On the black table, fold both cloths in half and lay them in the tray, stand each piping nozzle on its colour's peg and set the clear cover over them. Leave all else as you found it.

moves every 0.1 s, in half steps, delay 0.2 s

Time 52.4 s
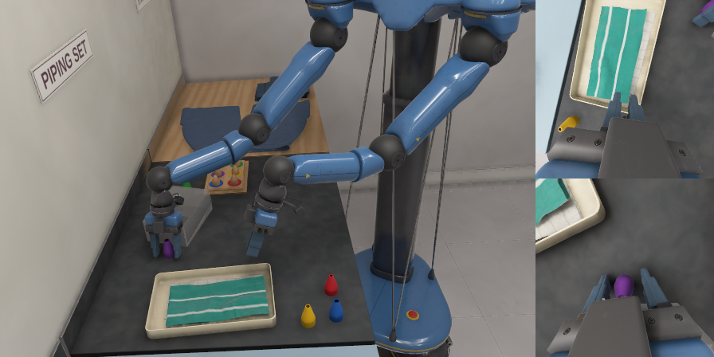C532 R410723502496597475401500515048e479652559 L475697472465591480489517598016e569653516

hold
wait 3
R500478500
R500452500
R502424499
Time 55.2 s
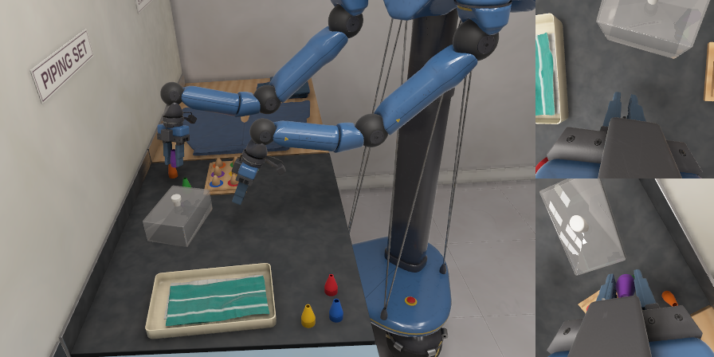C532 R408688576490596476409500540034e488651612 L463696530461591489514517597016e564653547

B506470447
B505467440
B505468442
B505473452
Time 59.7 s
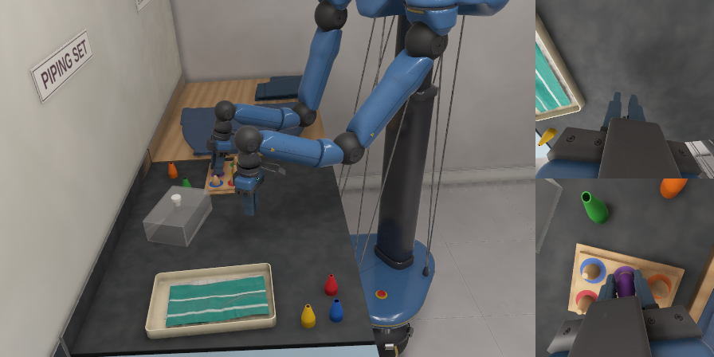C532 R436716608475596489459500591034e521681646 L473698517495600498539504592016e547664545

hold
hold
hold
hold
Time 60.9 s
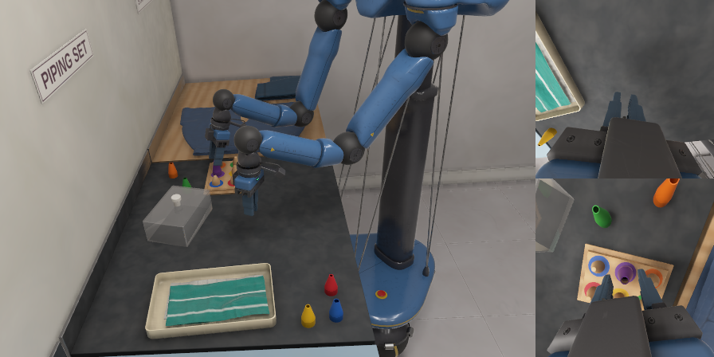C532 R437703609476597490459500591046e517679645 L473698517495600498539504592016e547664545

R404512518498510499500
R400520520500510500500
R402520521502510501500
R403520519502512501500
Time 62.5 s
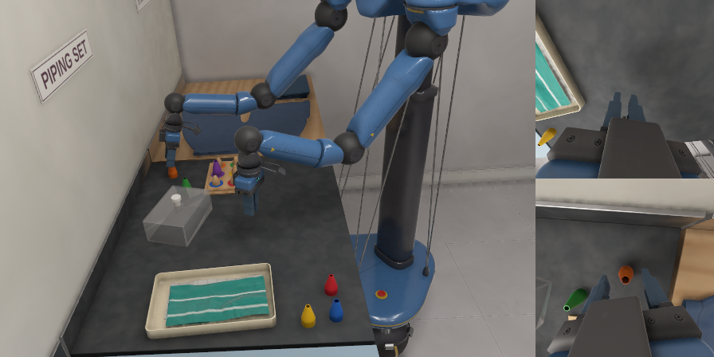C532 R393710617475597494474500597058e484658642 L473698517495600498539504592016e547664545

R502536501
R502518501
hold
hold
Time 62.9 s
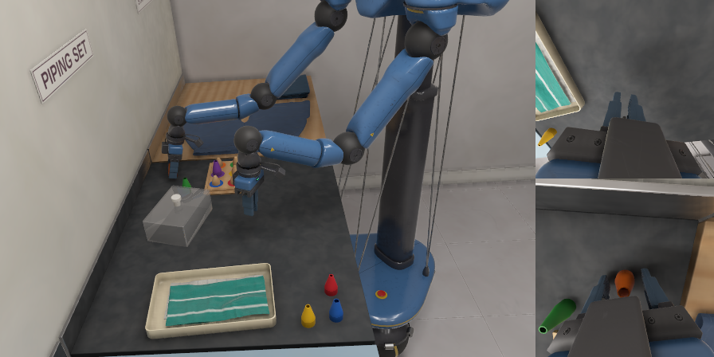C532 R393722618475597494474500597058e484658642 L473698517495600498539504592016e547664545

R500498500500502500471
hold
hold
hold
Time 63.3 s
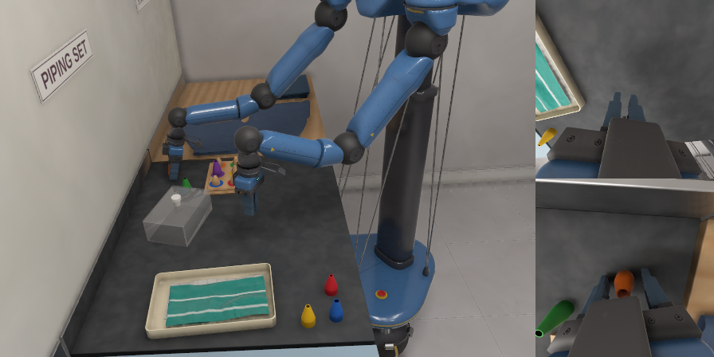C532 R393723618475597494475500597058e484658642 L473698517495600498539504592016e547664545

hold
hold
hold
hold
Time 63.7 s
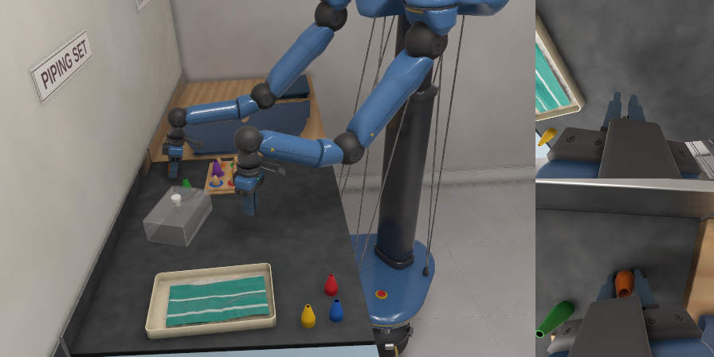C532 R393723618475597494475500597034e484658642 L473698517495600498539504592016e547664545

R500478500
R504456501500498500500
R525442503500494500500
R551438507500490500500
R577454513500486500500
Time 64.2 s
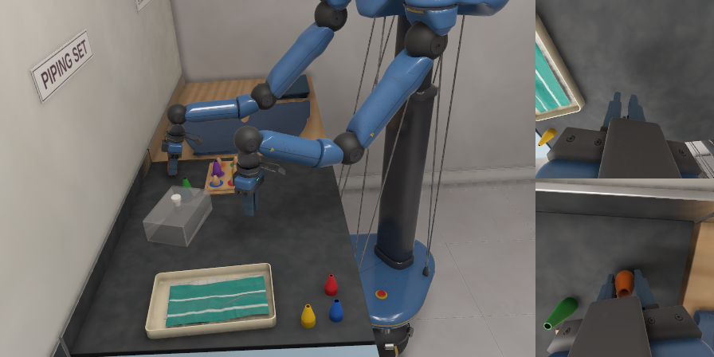C532 R393718618475597494474500597034e485659642 L473698517495600498539504592016e547664545

R594472516500482500500
R602482516500480500500
R602484516501480498500
R600488515501480498500
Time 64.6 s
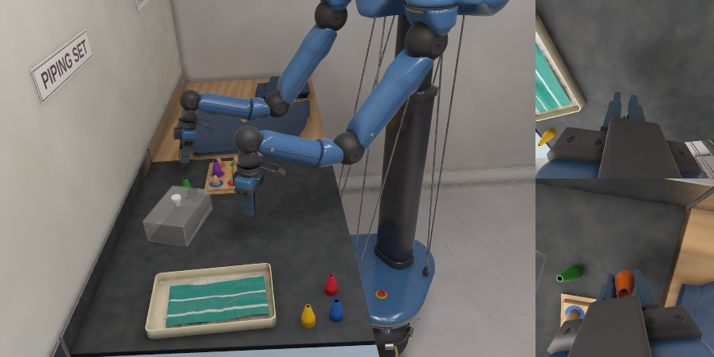C532 R408708620475596491465500594034e498670645 L473698517495600498539504592016e547664545

R596492514501482498500
R577498513501486498500
R553504508500490497500
R527504504
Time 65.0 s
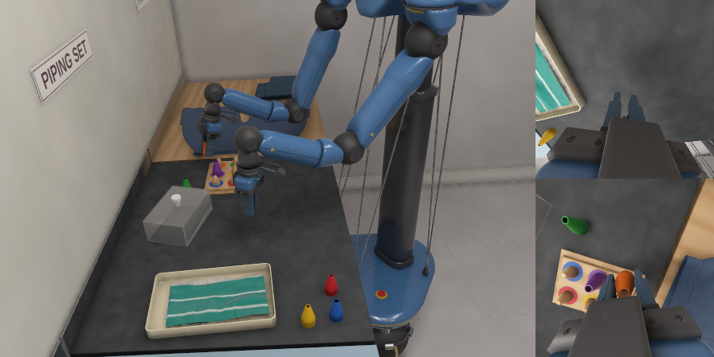C532 R430705623476596488452499587034e515679650 L473698517495600498539504592016e547664545

R506502502500498500500
hold
R500500500
R500502500
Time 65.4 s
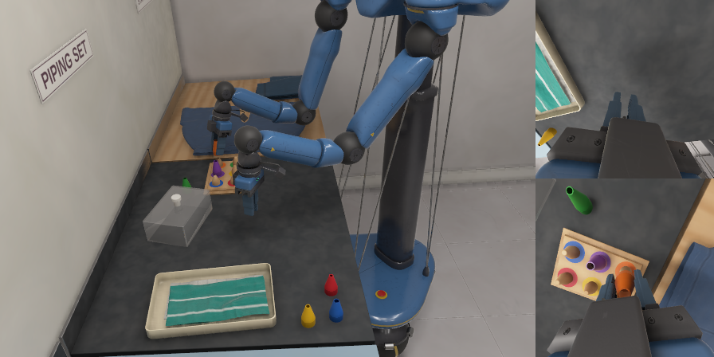C532 R437705625478597487447500585034e521681651 L473698517495600498539504592016e547664545

R500520500
R502538501
R500540500500502500500
R500536500
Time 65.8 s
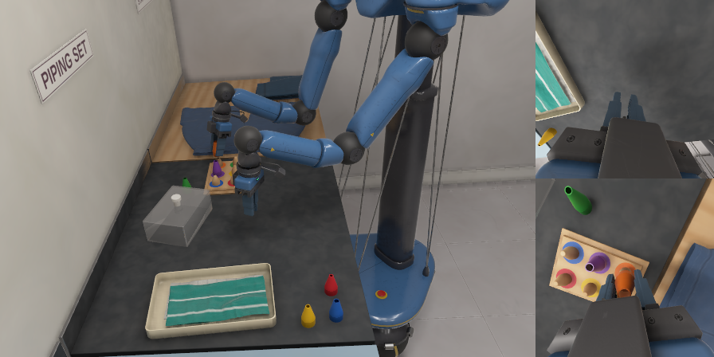C532 R437707625478597487447499585034e521681651 L473698517495600498539504592016e547664545

R500532500
R502526501500500500513
R502514501
hold
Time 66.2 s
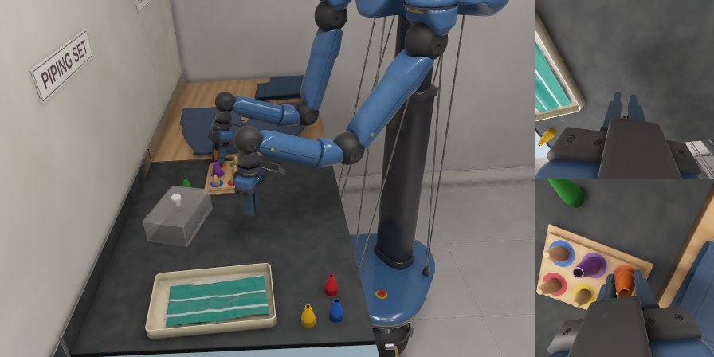C532 R437716625478597487448500585034e524682652 L473698517495600498539504592016e547664545

R500500500
hold
hold
hold
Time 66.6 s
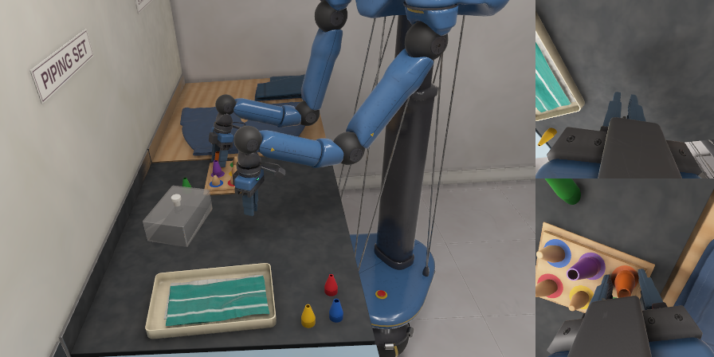C532 R437718625478597487448500585047e524682652 L473698517495600498539504592016e547664545

hold
hold
hold
R499498502
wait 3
R500482500 L513502482500492503540
R500462500 L527504463502480504540
R501440498 L536504447503472507540
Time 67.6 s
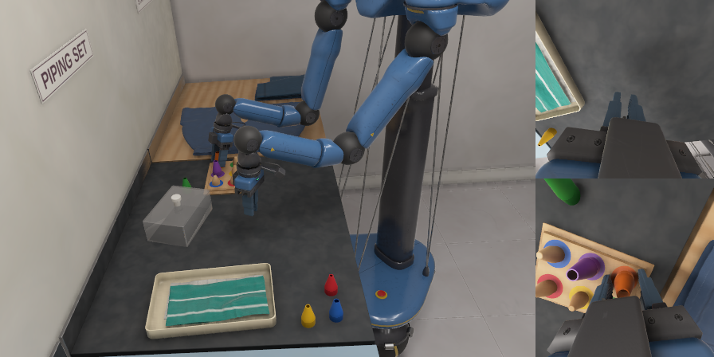C532 R437717625478597487448500585047e524682652 L474698517495600498538504592016e547664545

R504422501 L542506437501466508540
R514422508502500501500 L546506432501464508534
R528434515502500504500 L546506432501464508500
R550466526505500506500 L543504433501464508500
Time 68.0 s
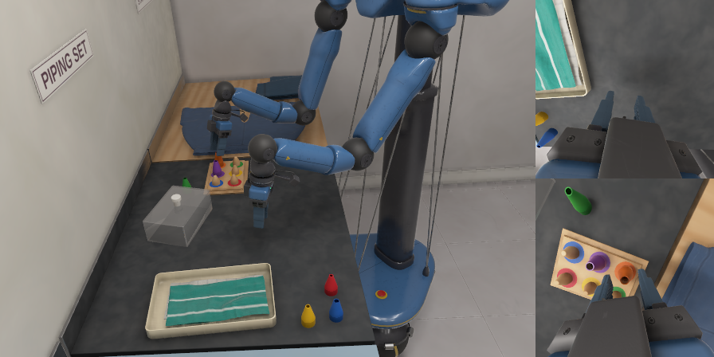C532 R437703625477597487448499585047e521681651 L482699504490599498516504599046e553668541

R566498532506502509500 L546506432501464508500
R556508528504502508500 L546506432499464509500
R537506517504500505500 L546504432499464509500
R517504510 L544506431499464509500
